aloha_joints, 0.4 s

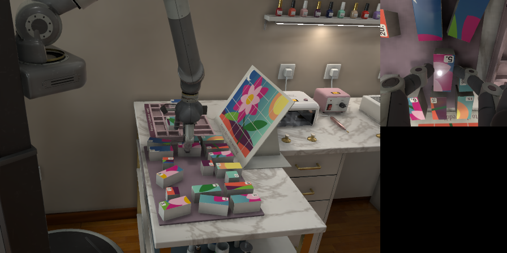R joints 23 52 -7 114 18 18 -105, 465 -231 57, 0 0 -100, 63 78 0, 33, tips 0 -30 175, 30 119 161, 0 27 177, -30 119 162. Torso joints 869. Base. Camera -403 -1050 717, 66 61 -44, 70 -71 6
[0.405, 0.907, -0.128, 1.985, 0.310, 0.314, -1.829, 0.22, 0.000, -0.030, 0.175, 0.030, 0.119, 0.161, 0.000, 0.027, 0.177, -0.030, 0.119, 0.162, 0.869, 0.000, 0.000, 0.000]

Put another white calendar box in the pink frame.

[0.392, 0.861, -0.143, 2.004, 0.292, 0.346, -1.826, 0.12, 0.000, -0.022, 0.174, 0.030, 0.107, 0.169, 0.000, 0.014, 0.174, -0.030, 0.108, 0.170, 0.869, 0.000, 0.000, 0.000]
